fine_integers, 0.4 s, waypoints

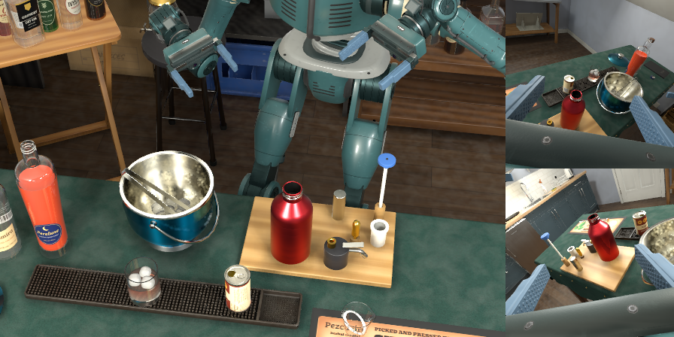R 385 -162 291, 55 80 -23, 78 -59 -20, 110. L 415 195 435, 80 -50 -33, -53 -85 1, 110. Base. Camera 1748 482 1467, -67 -27 -70, -36 93 -1
38535,-16205,29052,-18870,-7572,-13409,11000,41452,19537,43518,22363,-6288,15805,11000,0,0,0

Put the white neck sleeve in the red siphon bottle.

42215,-4826,25085,-21955,-8463,-13510,11000,43769,25734,30402,26504,-3913,13557,11000,-1,5,0
